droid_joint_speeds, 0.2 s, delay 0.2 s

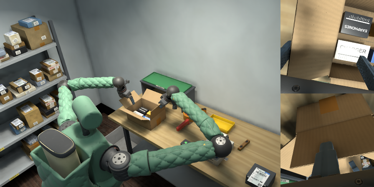R joints 98 49 -83 118 -69 66 -19, 669 -62 176, 3 57 -82, -100 6 0, 0. L joints 101 61 -85 130 89 -91 66, 625 241 145, 27 -2 -96, -5 -100 1, 110. Torso joints 464. Base. Camera -503 -1060 1305, 59 60 -54, 65 -75 -12

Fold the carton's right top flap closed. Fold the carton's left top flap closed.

[-0.04, -0.20, -0.15, -0.02, -0.18, -0.18, 0.14, 1.00, 0.07, -0.24, 0.05, 0.00, -0.02, -0.06, 0.24, 0.00, -0.002, 0.000, 0.000, 0.00]
